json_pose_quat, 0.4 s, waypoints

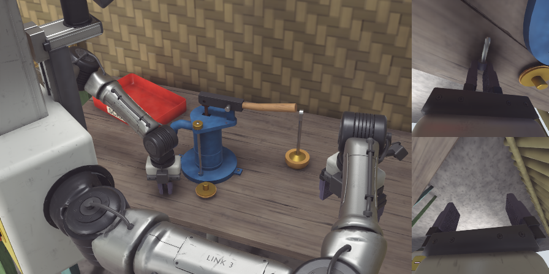R 461 -401 357, 0 0 -100, 0 -100 0, 94. L 392 176 24, 0 0 -100, 77 -63 0, 14. Base. Camera -156 -812 1083, 46 64 -62, 80 -60 -4
{"right": {"position": [0.461, -0.401, 0.357], "rotation": [0.001, 1.000, 0.000, 0.000], "gripper": 0.094}, "left": {"position": [0.392, 0.176, 0.024], "rotation": [0.002, -0.904, -0.428, -0.001], "gripper": 0.014}, "base": [0.000, 0.000, 0.000]}

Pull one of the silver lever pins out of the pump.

{"left": {"position": [0.393, 0.176, 0.015], "rotation": [0.001, -0.904, -0.427, -0.002], "gripper": 0.007}}
